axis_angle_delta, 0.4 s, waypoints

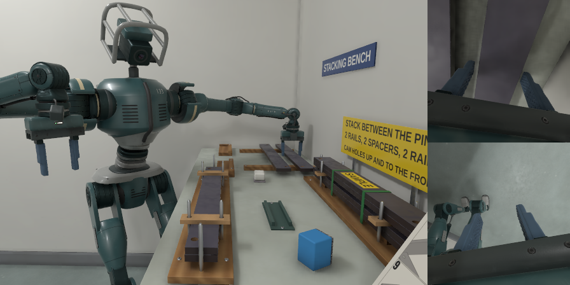R 368 -340 172, 0 1 -100, 13 -99 -1, 56. L 231 755 34, -1 0 -100, 66 75 0, 76. Base. Camera 1097 -457 335, -77 62 -16, 63 78 -1

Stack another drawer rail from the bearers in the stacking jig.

right position: 0.0 0.0 0.0
left position: 0.0 0.0 0.1; gripper: 5.6
